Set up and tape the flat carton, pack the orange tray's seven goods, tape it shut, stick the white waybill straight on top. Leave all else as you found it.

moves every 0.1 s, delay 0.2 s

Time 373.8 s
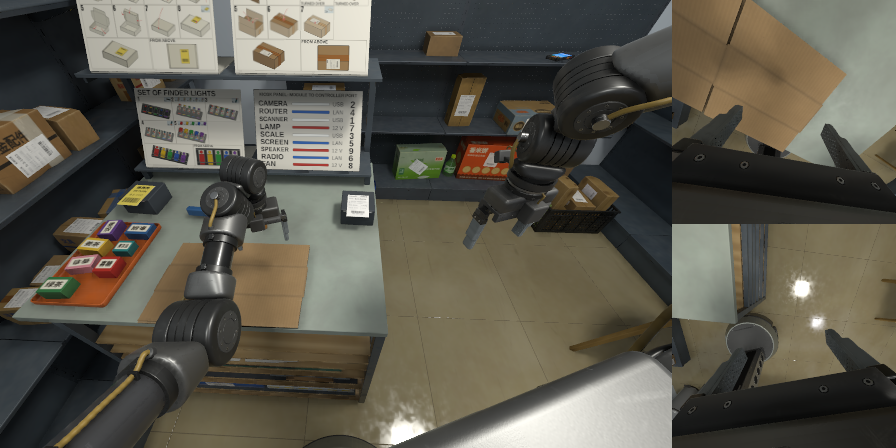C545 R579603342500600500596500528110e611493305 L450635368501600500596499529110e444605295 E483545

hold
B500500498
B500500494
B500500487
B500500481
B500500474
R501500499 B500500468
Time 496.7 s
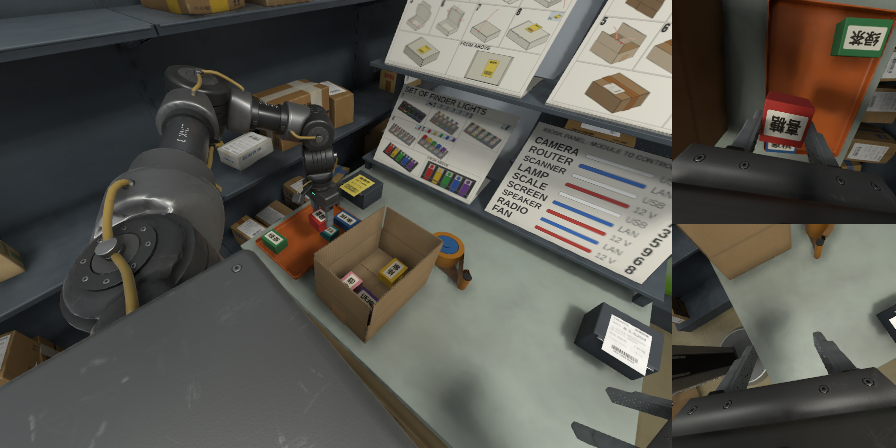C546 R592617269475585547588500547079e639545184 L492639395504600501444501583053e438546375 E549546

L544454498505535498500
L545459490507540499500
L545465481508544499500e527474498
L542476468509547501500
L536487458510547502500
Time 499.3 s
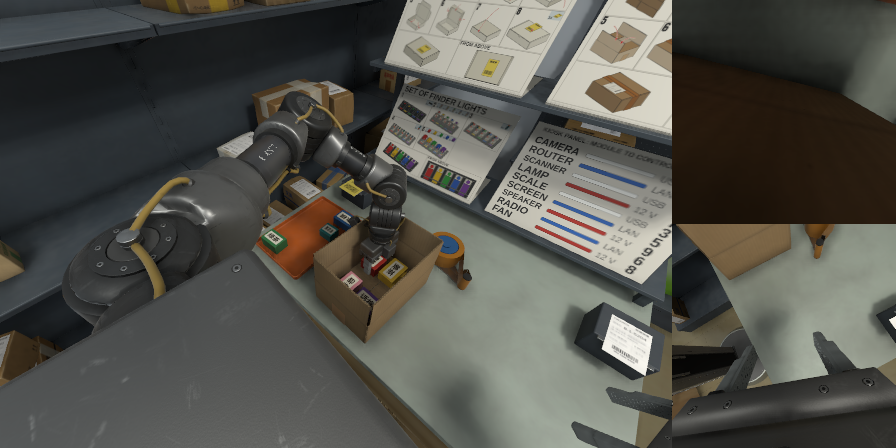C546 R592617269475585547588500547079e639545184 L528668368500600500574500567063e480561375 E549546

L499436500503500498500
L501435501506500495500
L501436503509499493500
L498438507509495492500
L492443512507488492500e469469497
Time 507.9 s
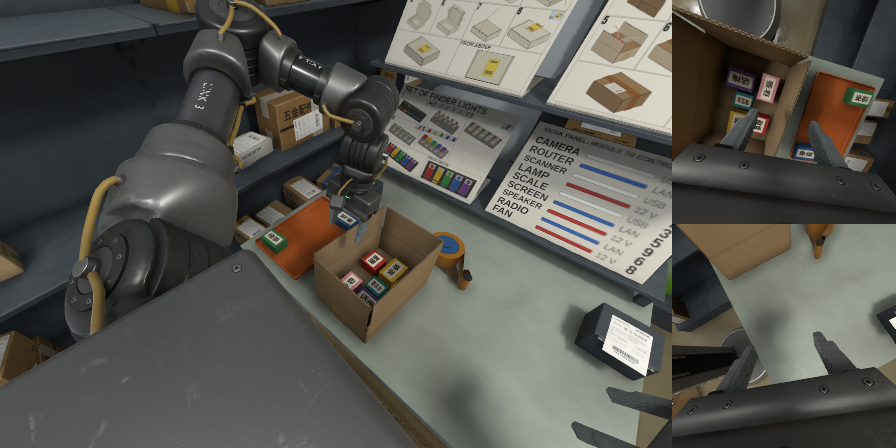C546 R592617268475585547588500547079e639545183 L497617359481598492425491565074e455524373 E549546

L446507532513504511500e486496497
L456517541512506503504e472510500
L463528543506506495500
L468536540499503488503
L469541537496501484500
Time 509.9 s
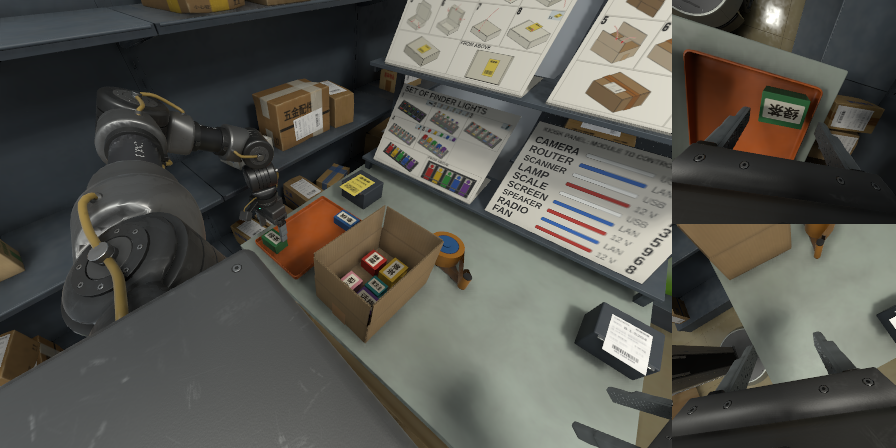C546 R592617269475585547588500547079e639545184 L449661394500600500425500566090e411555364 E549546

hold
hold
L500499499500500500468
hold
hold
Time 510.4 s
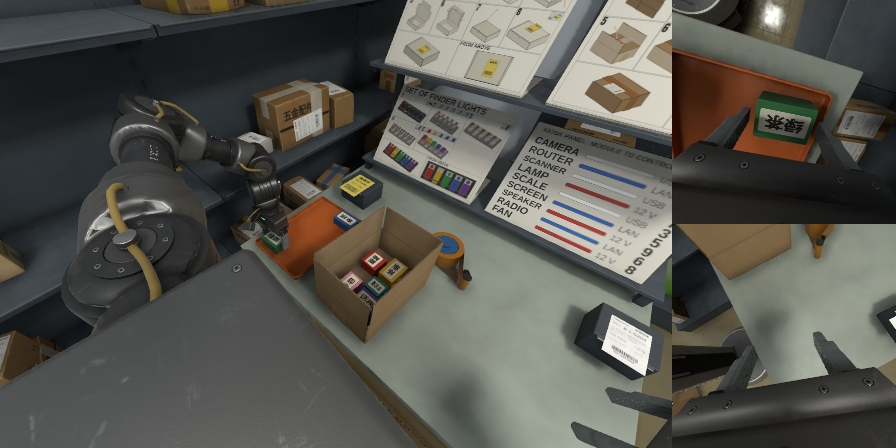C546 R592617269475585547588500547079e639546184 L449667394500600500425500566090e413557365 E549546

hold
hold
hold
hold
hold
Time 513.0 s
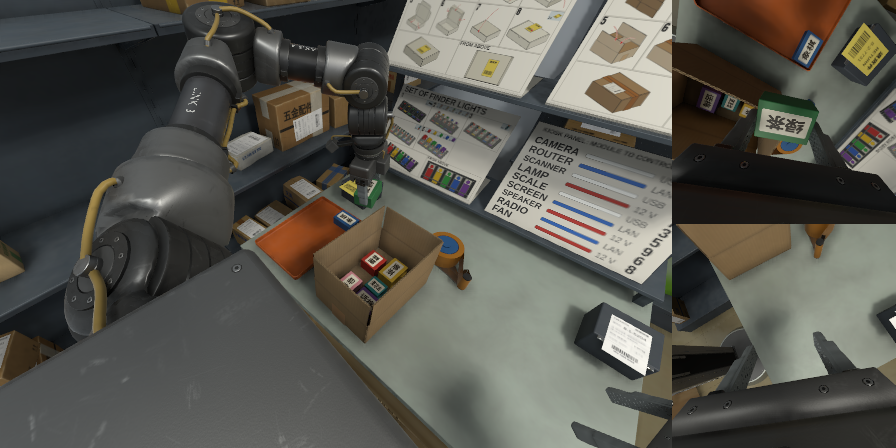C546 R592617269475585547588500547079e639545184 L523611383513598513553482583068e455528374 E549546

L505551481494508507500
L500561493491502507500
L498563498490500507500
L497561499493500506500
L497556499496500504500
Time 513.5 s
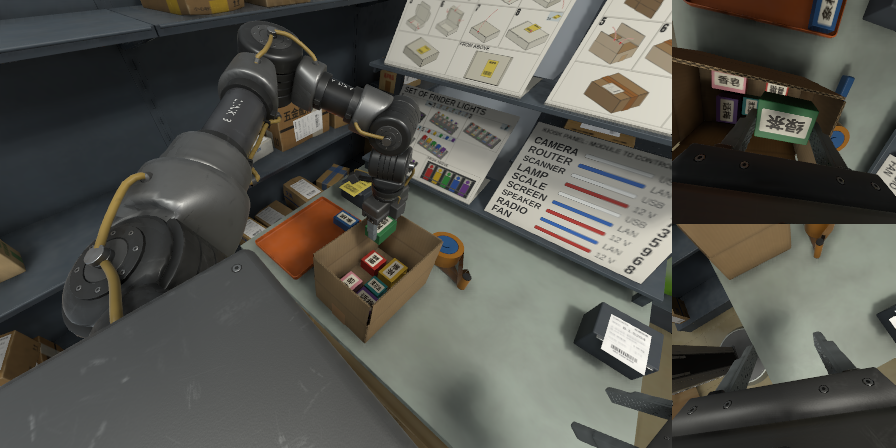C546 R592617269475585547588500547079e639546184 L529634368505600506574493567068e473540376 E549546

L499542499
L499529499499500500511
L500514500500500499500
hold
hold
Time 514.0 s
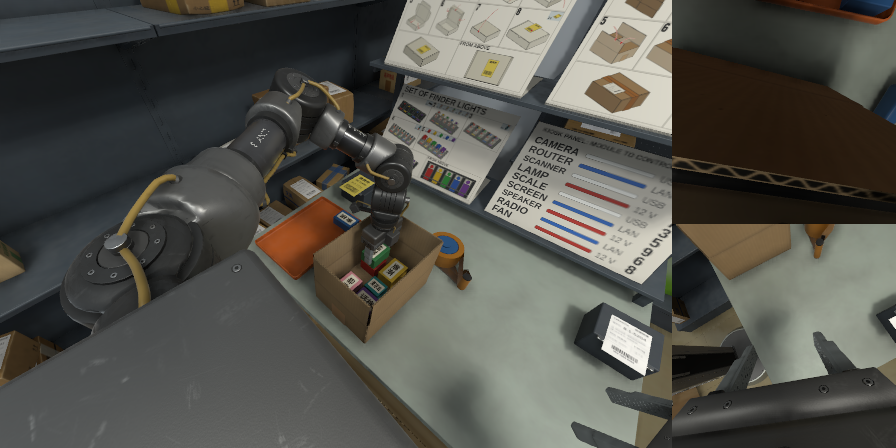C546 R592617269475585547588500547079e639546184 L528656368499600499574501567068e478553375 E549546

hold
L500500500
hold
hold
hold
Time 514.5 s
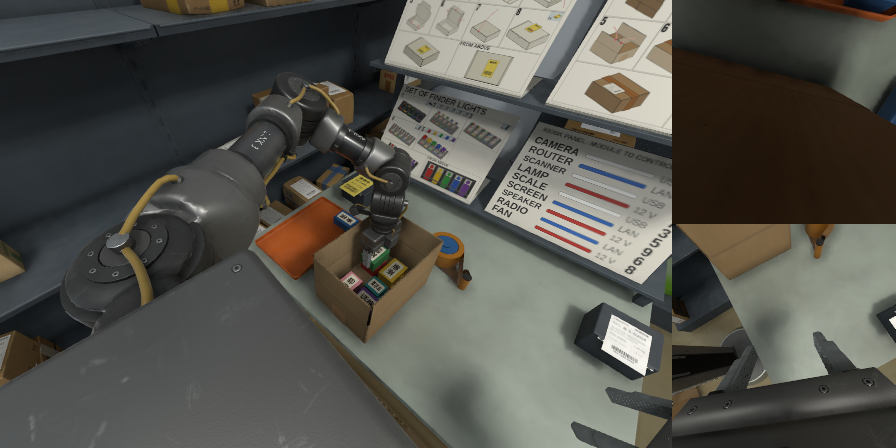C546 R592617269475585547588500547079e639546184 L528657368500600500574500567079e478553376 E549546

L500474500
L500447500502500499500
L502431501506500495500
L502432502510499492500
L503433508511496491500e476460497
L503437517509490491504e478463495
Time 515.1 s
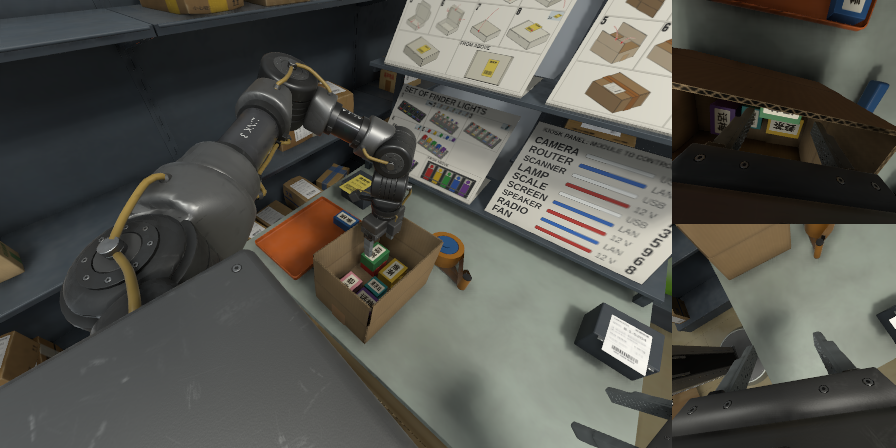C546 R592617269475585547588500547079e639546183 L528641368503600503574496567079e473543376 E549546

L501449533504476493500
L499463548498462494509
L492482559494452494500
L486500561493449495504
L479519556492450497500
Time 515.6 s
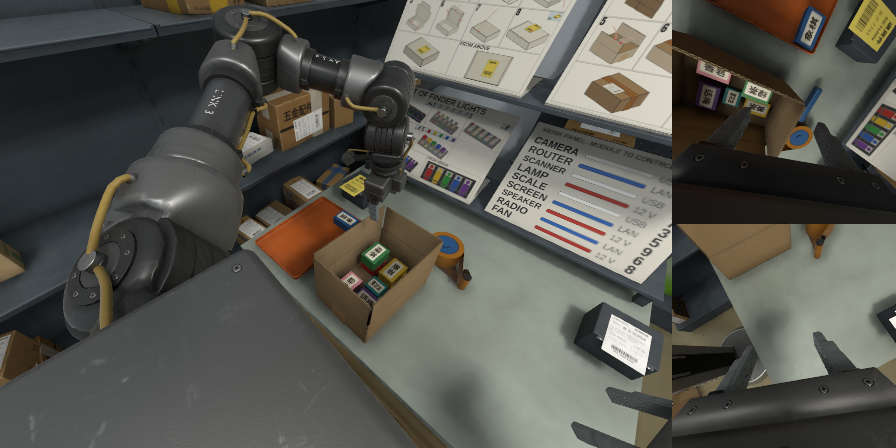C546 R592617269475585547588500547079e639546184 L529612384512598517541480589088e462529375 E549546

L476533549492453499500
L473544540492458500500
L473551534493461501505
L473555527493465501500
L474558523494469502500
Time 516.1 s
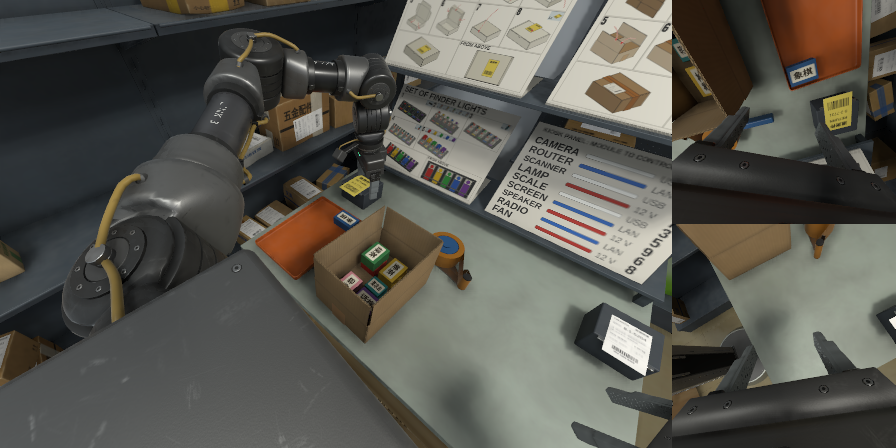C546 R592617269475585547588500547079e639545184 L520622407505599510468493595092e463538376 E549546

L480561516495478502500
L487560509497486501500
L494541503499493501500
hold
hold
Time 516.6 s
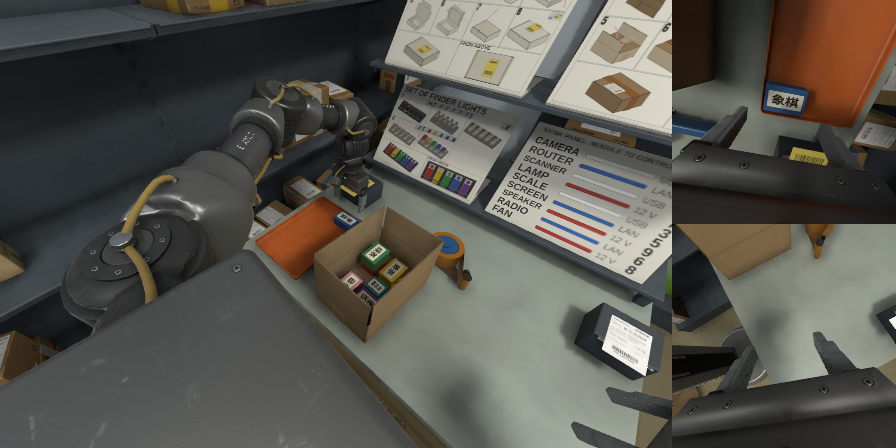C546 R592617268475585547588500547079e639545183 L508654417500600499428500569097e471559376 E549546

L499500499
hold
L500507500
L502518499500501500500
L503527498500502500500
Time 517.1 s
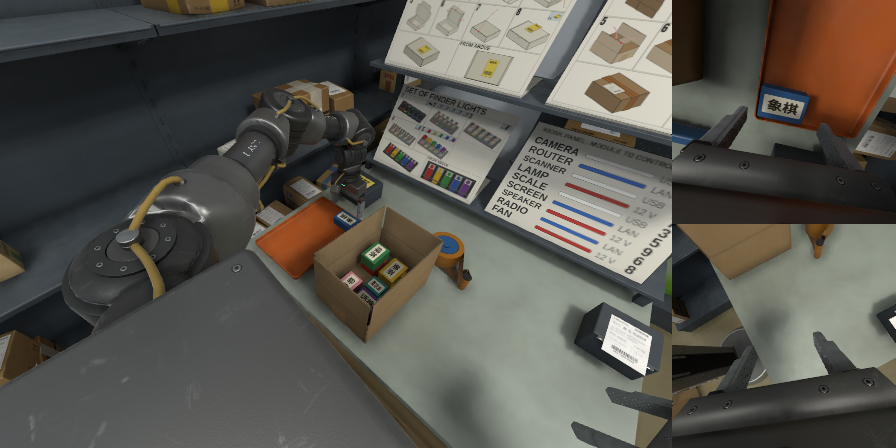C546 R592617269475585547588500547079e639545184 L508655418500600500427500569097e471560377 E549546

L502530499
L500523500
L499512500
hold
hold
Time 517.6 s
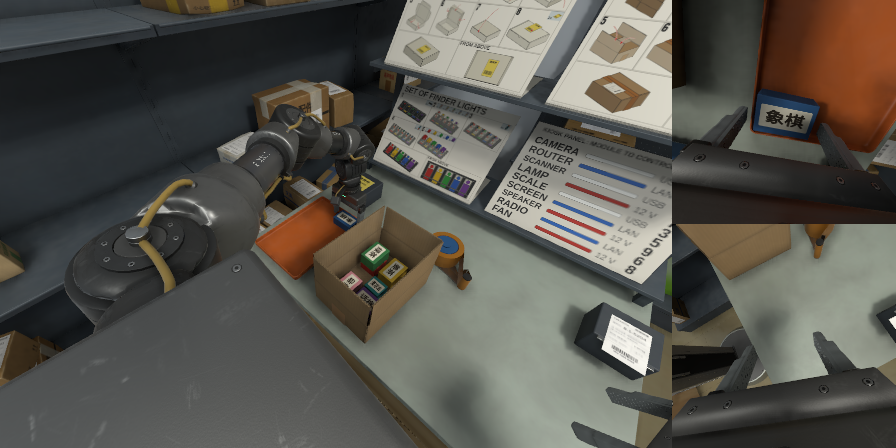C546 R592617269475585547588500547079e639545183 L509667417500600500429500570097e475568375 E549546

L500499500500500500469
hold
hold
hold
hold
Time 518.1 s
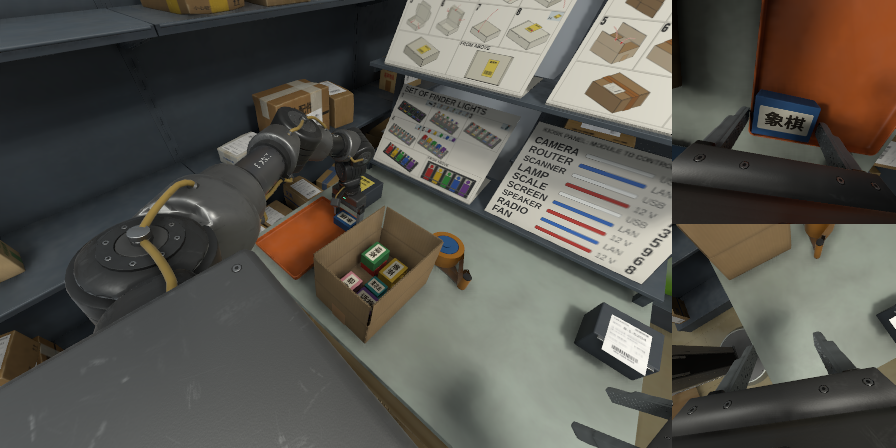C546 R592617269475585547588500547079e639545184 L509667417500600500429500570078e475568375 E549546

hold
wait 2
L500480500e493482503
L501459500500501500500
L505444499501506500500
L509441497502513500500
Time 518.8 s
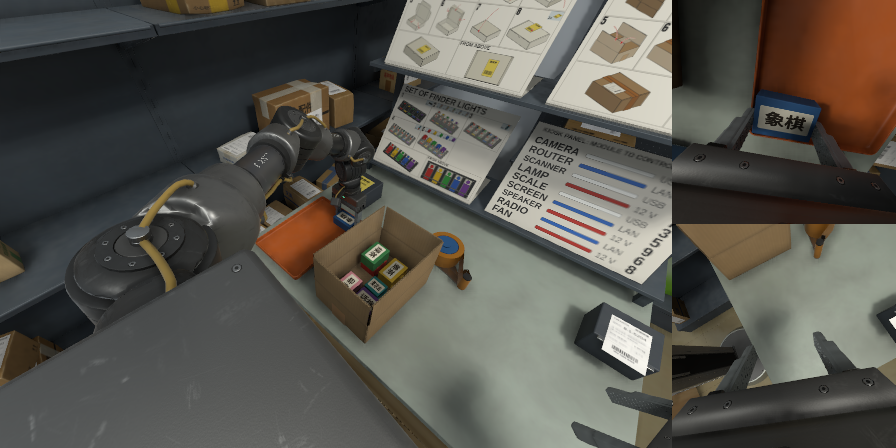C546 R592617268475585547588500547079e639545183 L509663417500600500429500570077e473561376 E549546

L512440492503522500500
L513440487503528501500
L513442479504533501500
L511445471504535502500
L507452461504537502500
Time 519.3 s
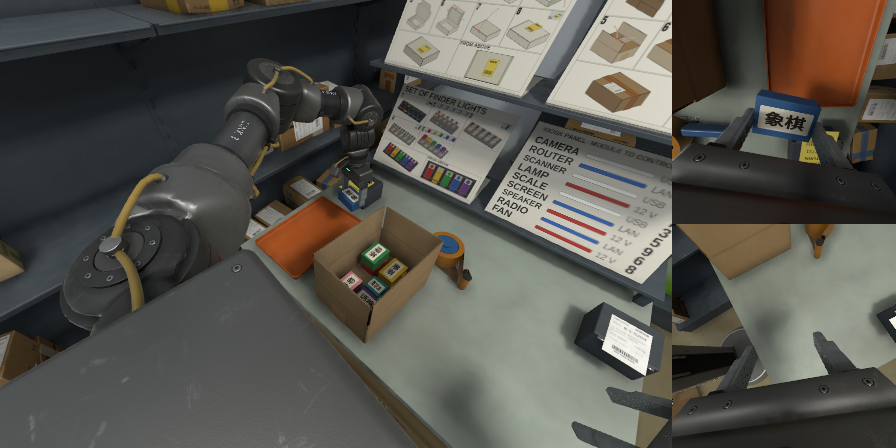C546 R592617269475585547588500547079e639545183 L514634414500600505455495589077e466542376 E549546

L504459454504538501500
L500469447505537501500e476472494
L497478442504536501500e479473493
L494487438504534501500e484481494
L491495437503532501500e487491496
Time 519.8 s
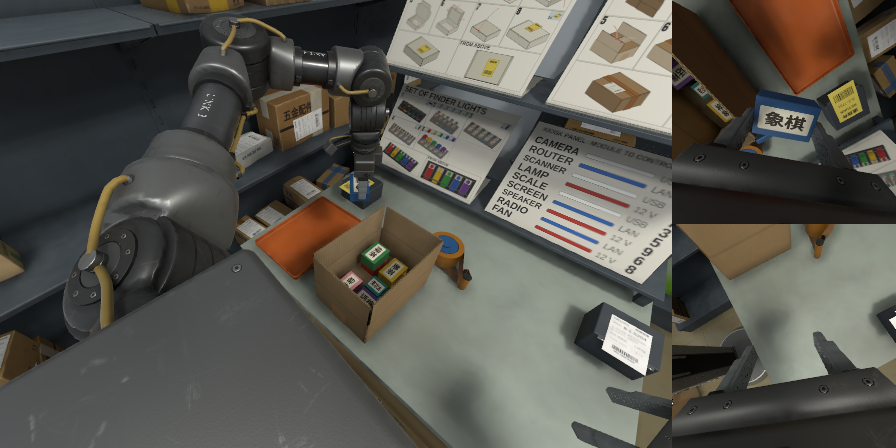C546 R592617269475585547588500547079e639545183 L516613392504599514516486598077e455527374 E549546

L490501437503529501500e493495498
L489507438502527502500e503496499
L488515443501523502500e511500501
L489524451499519502500
L492540467495511504500
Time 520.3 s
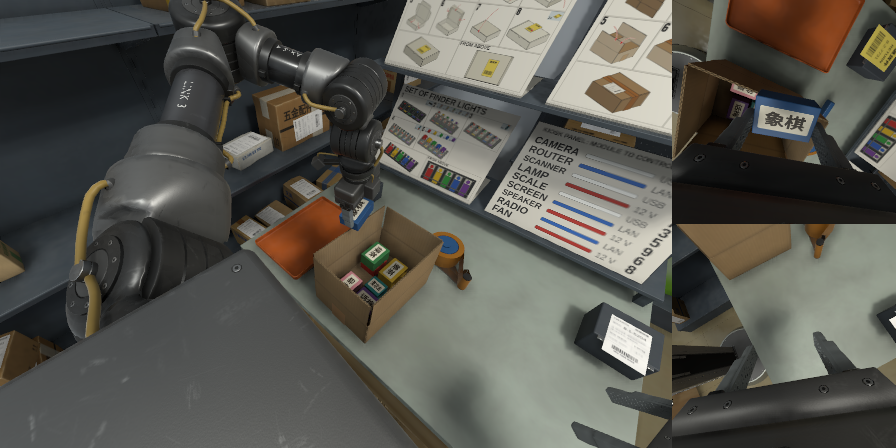C546 R592617269475585547588500547079e639545184 L511612362510598517563480575077e453524373 E549546

L495553483492505506500
L497562493490501507500
L497563497490500507500
L498561498493500505500
L499556498
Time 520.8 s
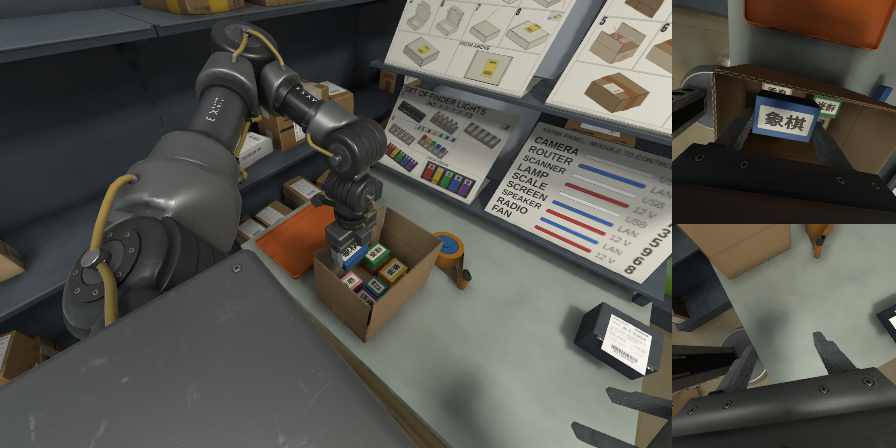C546 R592617269475585547588500547079e639545183 L508636350503600505574494567077e462541377 E549546

L499543498499500500500
L499530500500500500510
L500515500
hold
hold
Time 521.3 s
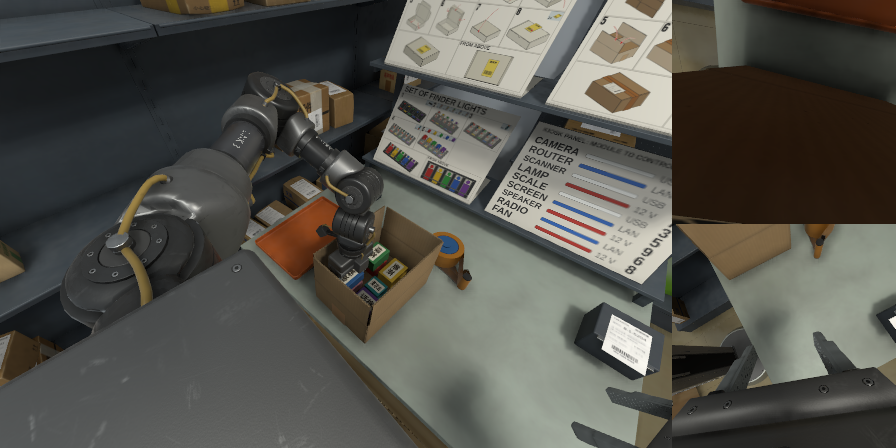C546 R592617269475585547588500547079e639545184 L507658349500600500574500567077e466555377 E549546

L500499500
hold
hold
R519500519495508499511 L500474500
R538500537491516498521e497484540 L501449500501500499500e490463500
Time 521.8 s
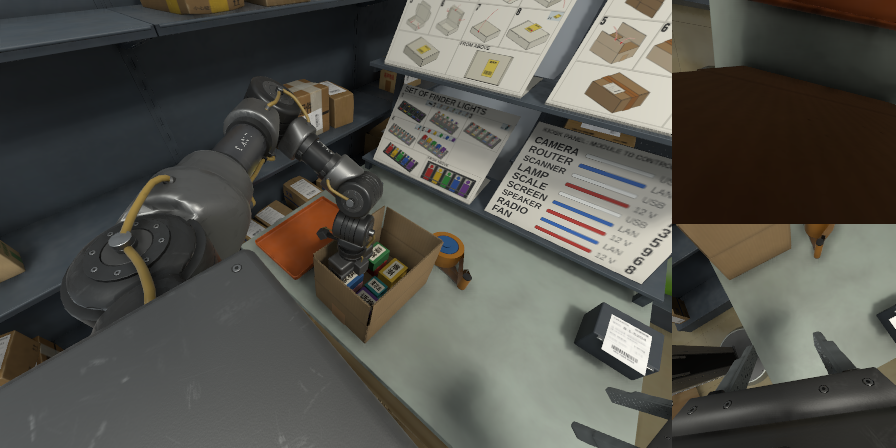C546 R592617269475585547588500547079e639545184 L508659349500600500574500567087e465555377 E549546

R548500548489521497500e494480552 L502434502505500496500e487453498
R548500547489521496527 L502435503508499494500e487455496
R548500547488521496500 L505436502510497492500e489456494
R545499543489520496500 L512441500509491491488
R531499528493514497500 L529455495503476490500
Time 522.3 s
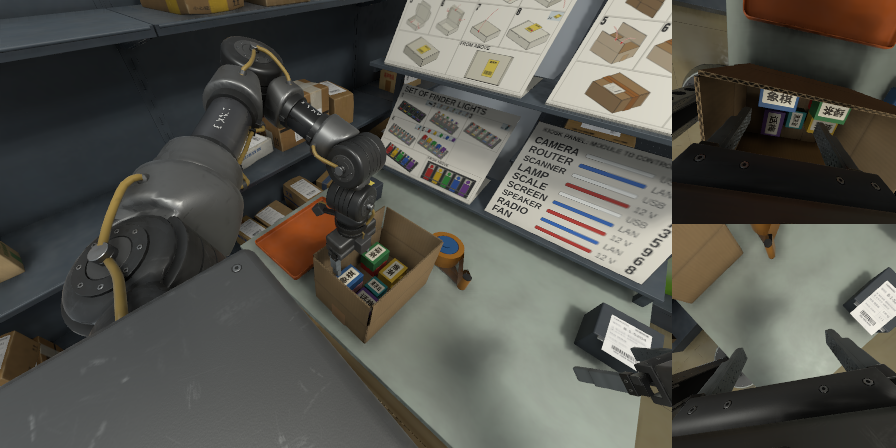C546 R613617289492593536598502518110e635538207 L509630350508599509572488568087e460535376 E549546

R514500512 L546470490496461489479
L553481484490451489500e541482491
L551485479487449489490e537486491
L546488477485449490500e532491492
R498499500 L540491477484449491491e528496493
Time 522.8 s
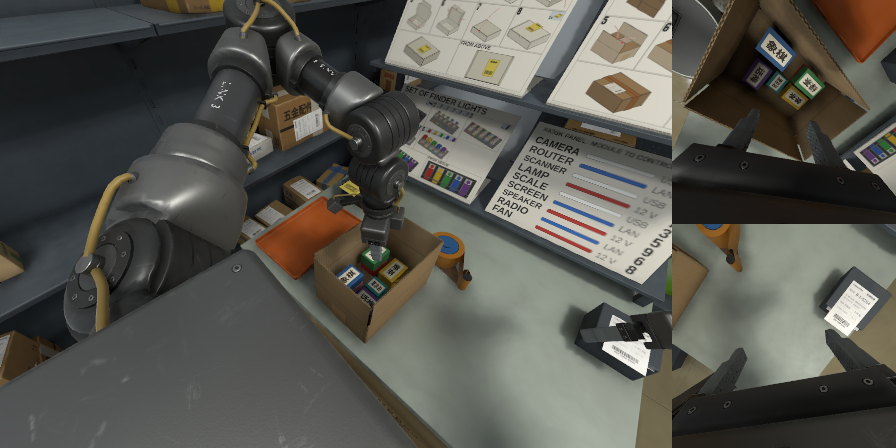C546 R621617297498595531600500506110e632537217 L529615344518598511514486598055e473523372 E549546

L535494476483450492500e525499494
L532496473482450492490e522502495
L530497470480450494500e519503496
L525499468479451496491
L521501467478451498500
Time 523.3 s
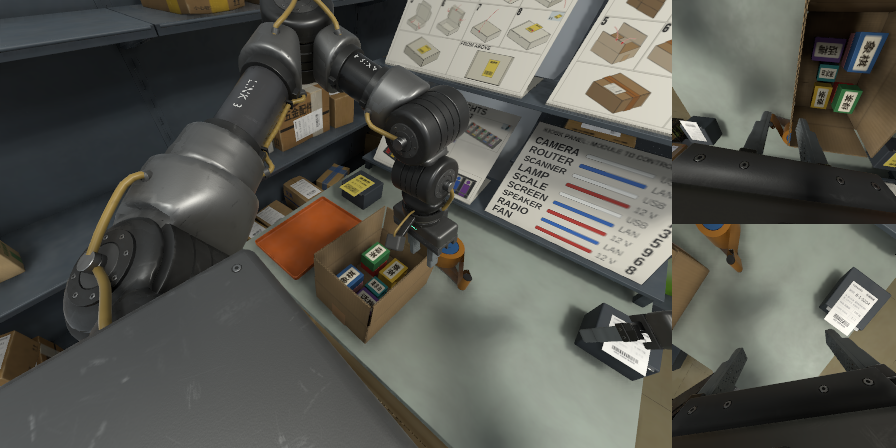C546 R621617297498595531600500506110e632537217 L547612331525597500433517573036e486523368 E549546

L516503466477451499491
L513505465477452500500
L510507464476453502492e514513498
L507509462474454504500
L503510460474454506491
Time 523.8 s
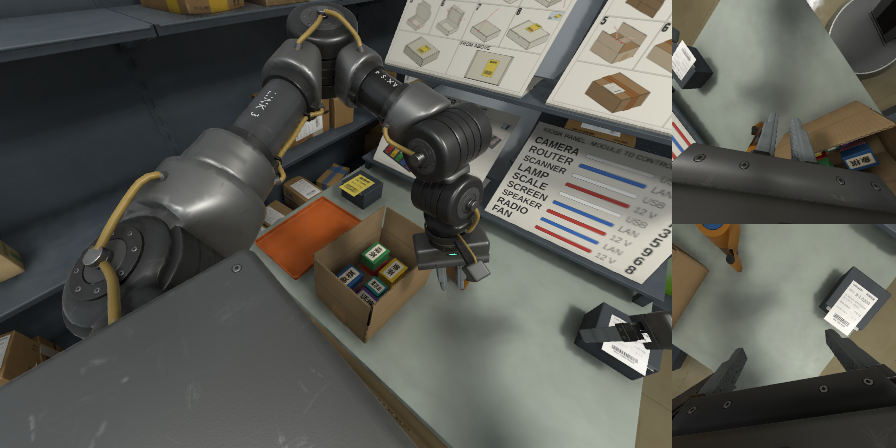C546 R621617297498595531600500506110e632537216 L555613314532594486405530489009e495529367 E549546

L498512458473455507500
L495514459474457508500
L496509473482472506500
L498503489
L500500498498498500500
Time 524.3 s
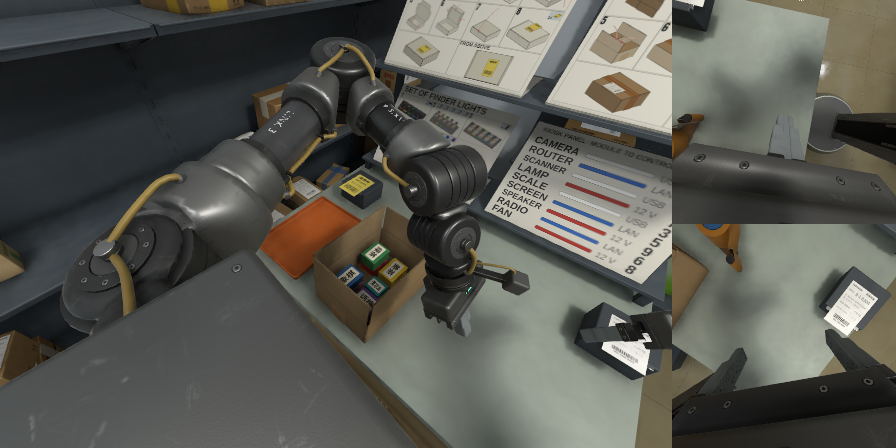C546 R621617297498595531600500506110e632537217 L554619295536589471436501423000e501539367 E549546

hold
hold
B500500503
B500500511
B500500524
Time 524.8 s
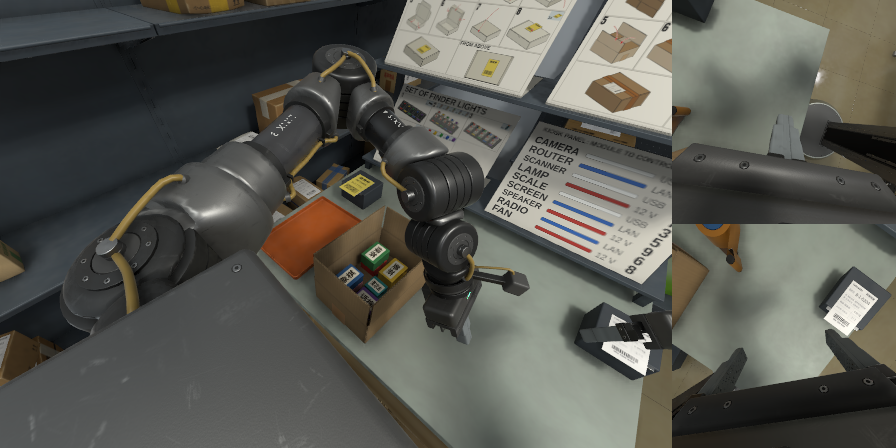C546 R621617297498595531600500506110e632537217 L554619295537588470438500422000e500540367 E549546

L498500501 B500500538
R498500502 B500500549
R498499503 B500500558
R498499502 B500500566
B500500573
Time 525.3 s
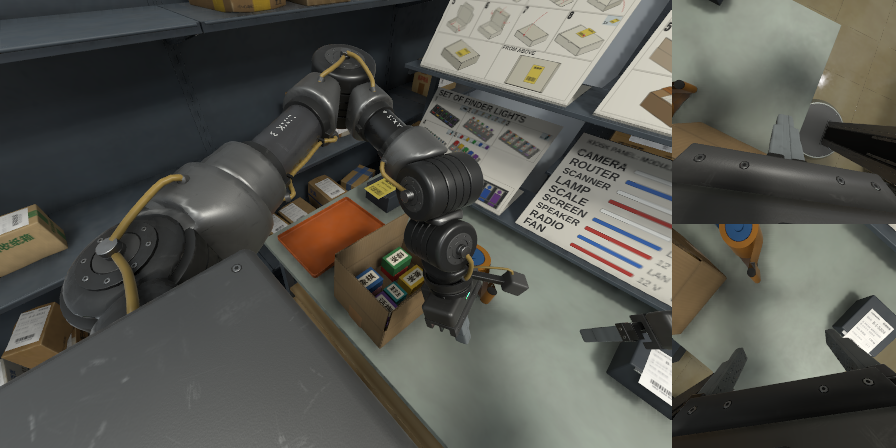C546 R621617297498595531600500506110e632537214 L554619295537588470438500422000e503540367 E549546

R499500500 L499499500 B501500576
B501500579
L499500501 B501500578
B500500575
B500500569
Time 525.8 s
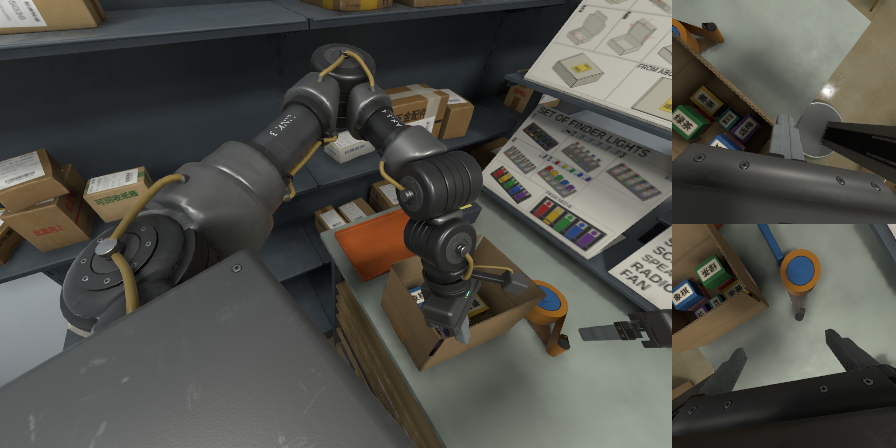C546 R621617297498595531600500506110e632537217 L554619295537588470437500422000e499540367 E549546

B501500562
B501500553
R501500499 L501500499 B501500542
B500500531
R501500498 L501500499 B500500519
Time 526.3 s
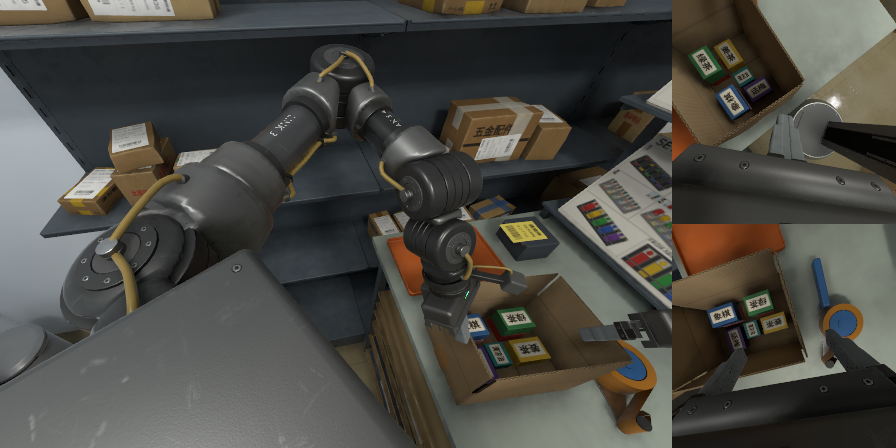C546 R621617297498595531600500506110e632537215 L554619295537588470437500422000e502540367 E549546

hold
R501499497 L501499498
hold
hold
hold
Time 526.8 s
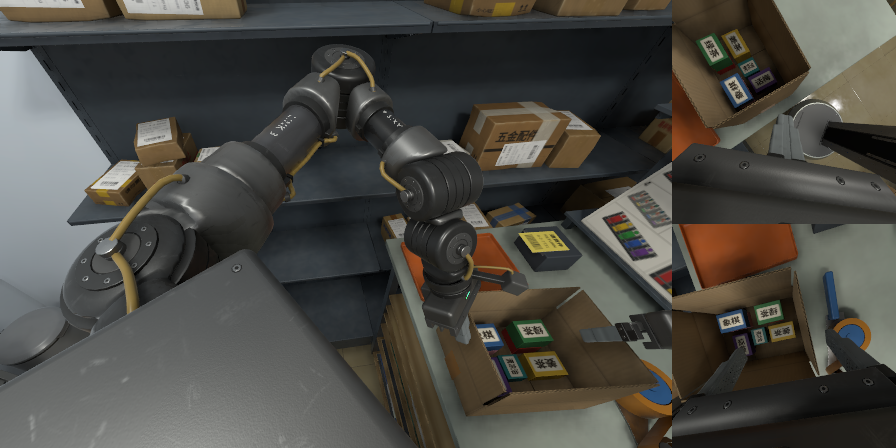C546 R621617297498595531600500505110e632536217 L554619295537588470438500422000e500540367 E549546

hold
hold
hold
hold
L500514499
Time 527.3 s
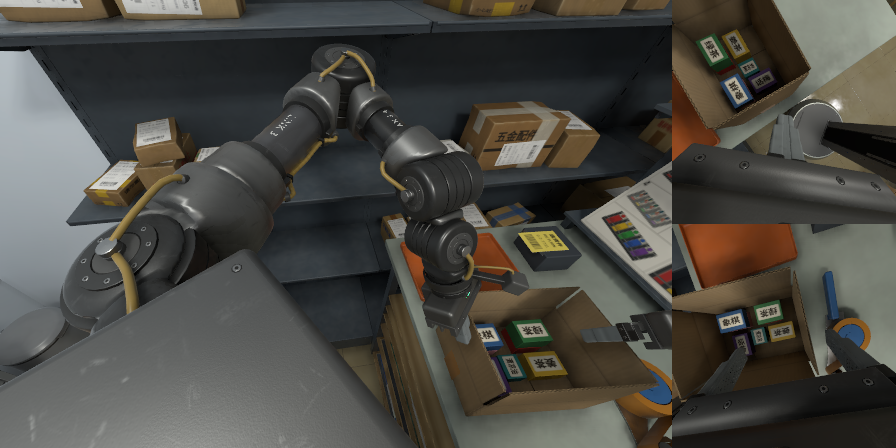C546 R621617297498595531600500506110e632536217 L554619295537588470437500422000e500540367 E549546

R500500500 L500526499
L500523500
hold
L500501500501500500500
hold
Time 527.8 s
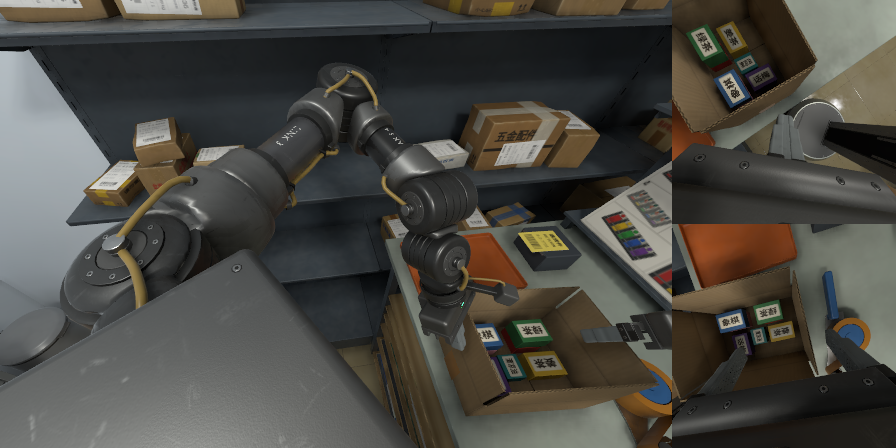C546 R621617296498595531600500506110e632537216 L554626295537588470437500422000e501546367 E549546

hold
E493500
E470500
E437499
E403498
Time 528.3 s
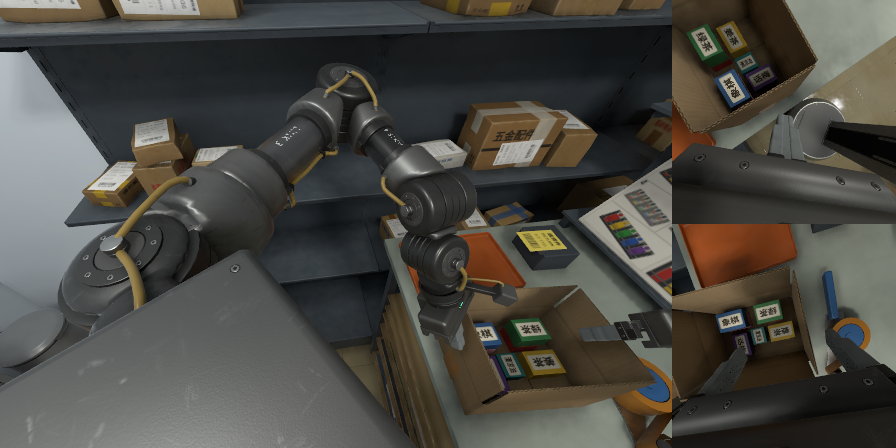C546 R619617300497595531600500509110e632537221 L552626296537588472440500420000e497546367 E547546

E379497
E369497
E376497
E399497
E435498
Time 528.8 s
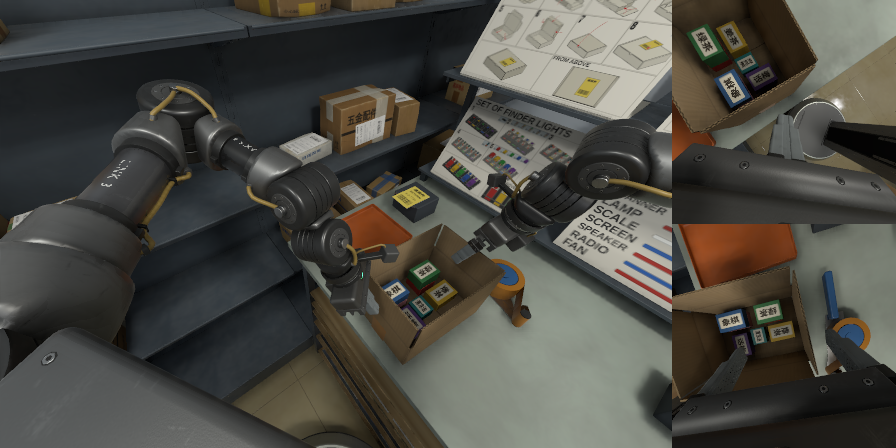C545 R559617356481595524578500563110e615537297 L506627316547588498495500400000e421547343 E513545

hold
hold
hold
hold
hold
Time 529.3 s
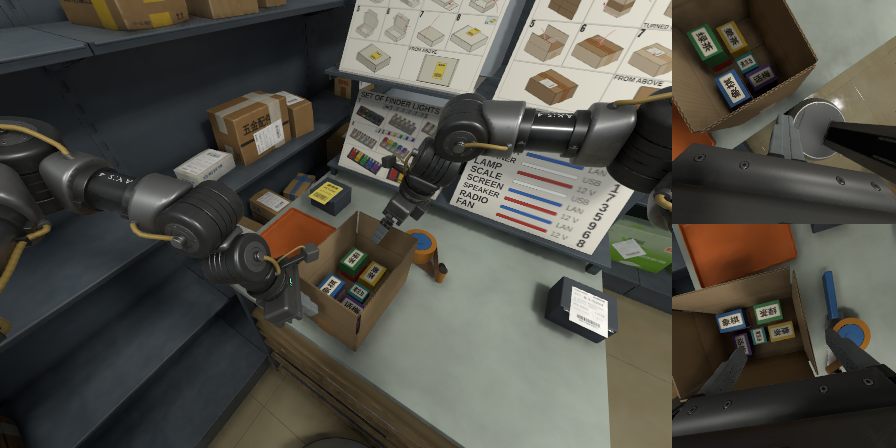C545 R529617367476595519562500579110e597537322 L487627315546588508517500402000e397547323 E500545

hold
R501521500 L506510506
R502540499 L512518513
R498542495 L515519517
R493527490 L516512520
R489512486 L516508520
R488505484 L516508520
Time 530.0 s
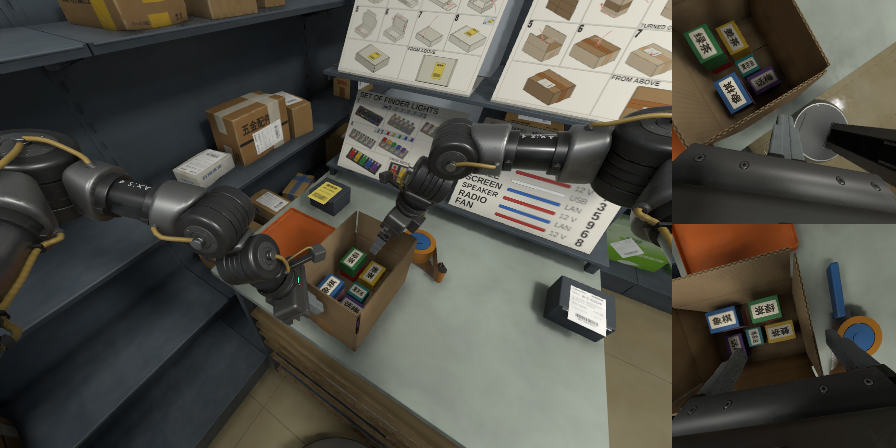C545 R529630365476595519562500579110e596546323 L491632320546589508517500402000e402552325 E500545

R489503486 L516513520e516508505
R490505487 L516519519
R491506489 L513525515
R490509487 L509528510
R489512486e495506502 L504525504
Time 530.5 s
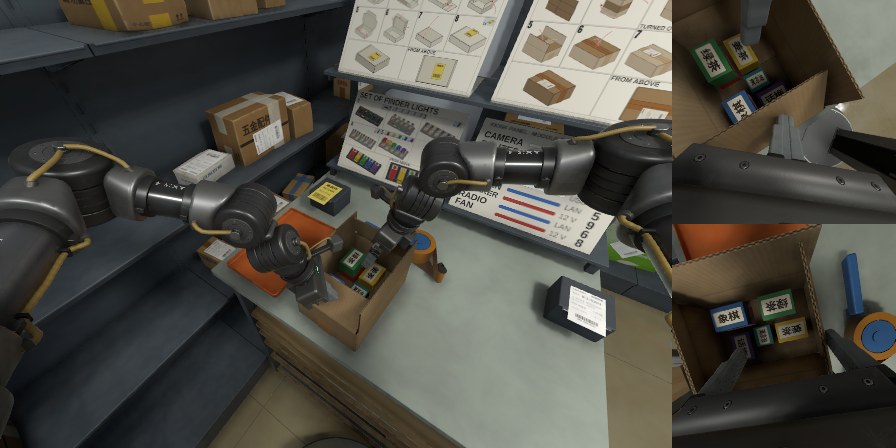C545 R524633359476595520562499578110e594548324 L499639330546588508517500402000e409558327 E500545

R488515484 L501521500
R487519484 L499513498
R487524484 L499507498
R489527486
R491526489
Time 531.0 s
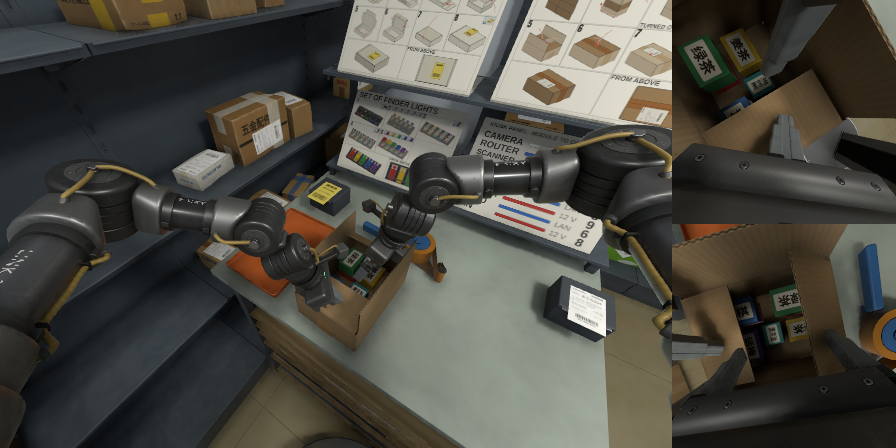C545 R519640353477595520562499578110e590553326 L501647333546588509518501402000e410564327 E500545

R495518493
hold
R499503499
hold
hold
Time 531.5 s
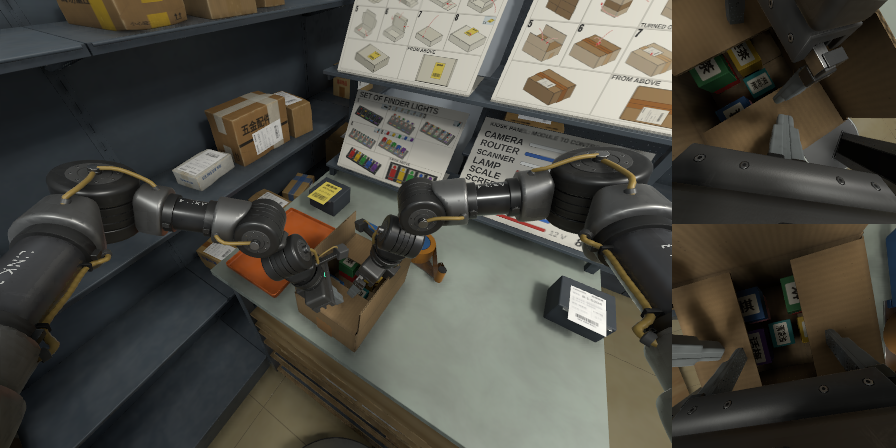C545 R516648349476595520562499579110e589558326 L501647333546588509518501402000e410564327 E500545

L495478493
L490454490499500499500e486464499
L485440498500502496500e475457495
L482444509501503494500e465465489
L479452522501504491500e458477484
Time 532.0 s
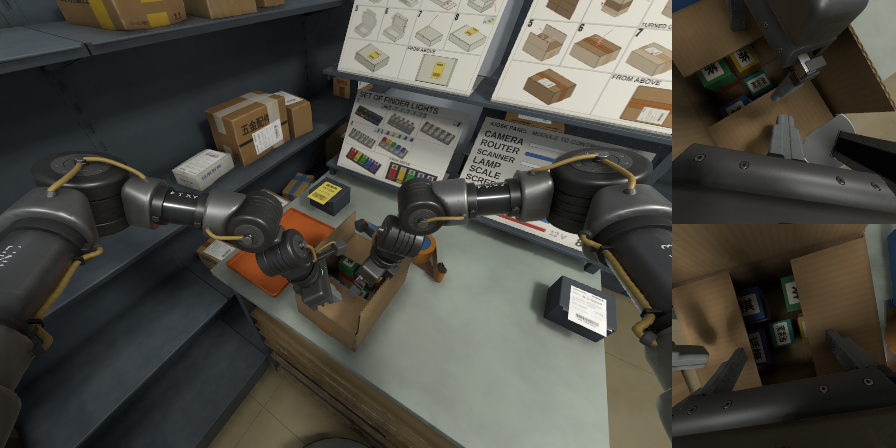C545 R516648349476595519562499579110e589558326 L499639331547588508518500402000e408557327 E500545

L477461533501504489500
L475477545501503488500
L475491553501501488500
L477503555501500489500
L482510551501500491500e495516498
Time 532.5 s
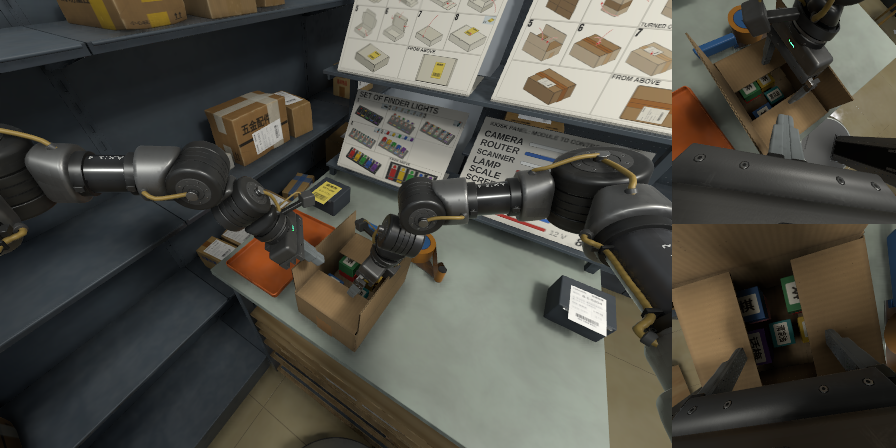C545 R516647349476595520562499579110e589558326 L487617346561579507512500401000e387549319 E500545

L496526538501500494500e509521505
L511539521501500497500e517526507
L523534500e519524509
L526517487e512513504
R500501499 L527506480e509508503
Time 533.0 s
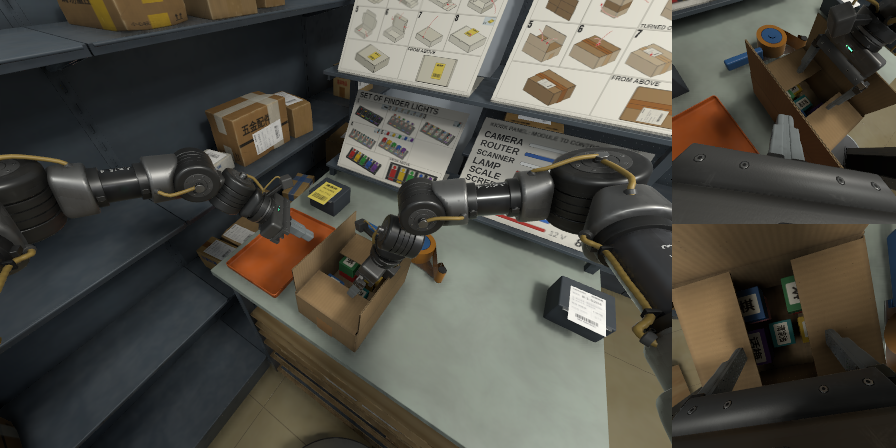C545 R516648349476595519562499579110e589558326 L485628364570571507511500401000e391560320 E500545

L526508478e511510504
L525514479500500500500e512512504
L524520480
L520524484
L516528487
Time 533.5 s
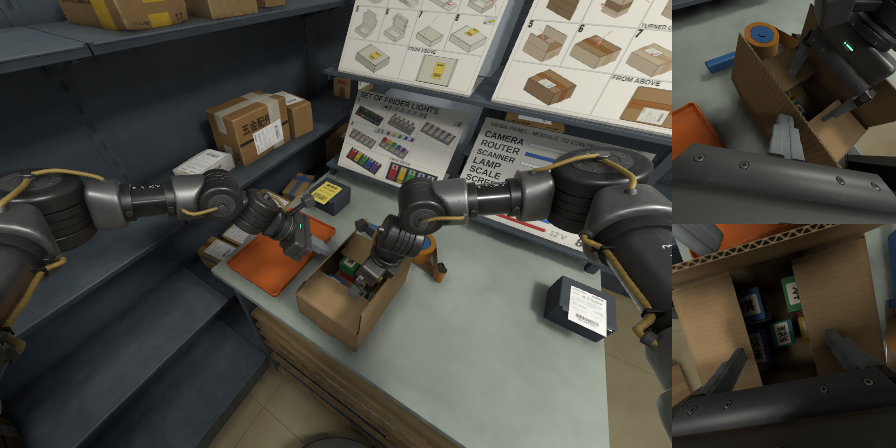C545 R517648349476595519562499579110e589558326 L497633356570571509512501401000e396565322 E500545

L511529491
R500498500 L507526494
R502480501e503483500 L504518496
R503458501e505468499
R504444501e508458497
